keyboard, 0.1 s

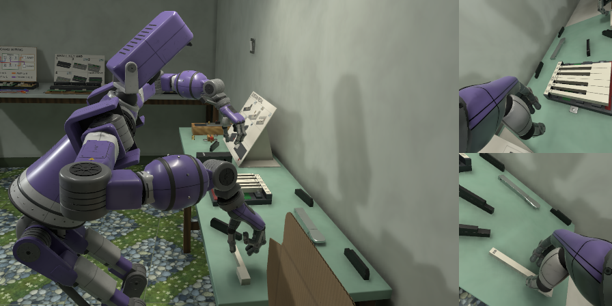R 56 540 861, -16 99 -4, 96 16 22, 27, tips 15 26 125, 24 68 125, 6 68 125, -10 40 66. L 32 443 1495, 0 100 0, -87 0 50, 26, tips 15 -26 124, 24 -67 125, 6 -68 126, -10 -40 66. Base. Camera 1415, 1 32 95, 100 -5 0

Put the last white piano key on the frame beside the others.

R> f4
